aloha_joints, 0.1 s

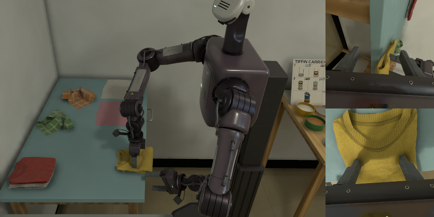R joints 74 13 -106 88 -70 -15 -13, 409 -8 882, 1 0 -100, -5 -100 0, 76. L joints 20 45 -115 102 76 -16 -46, 333 115 869, 89 -31 -34, 35 -2 94, 79. Torso joints 848. Base. Camera 343 997 1868, -4 -82 -57, -100 2 4
[0.354, 0.786, -2.010, 1.783, 1.319, -0.285, -0.808, 0.72, 1.299, 0.226, -1.847, 1.530, -1.218, -0.258, -0.230, 0.69, 0.848, 0.000, 0.000, 0.000]

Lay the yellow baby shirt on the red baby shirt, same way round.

[0.307, 0.747, -1.975, 1.724, 1.352, -0.243, -0.829, 0.72, 1.291, 0.233, -1.861, 1.586, -1.216, -0.282, -0.190, 0.69, 0.847, 0.000, 0.000, 0.000]
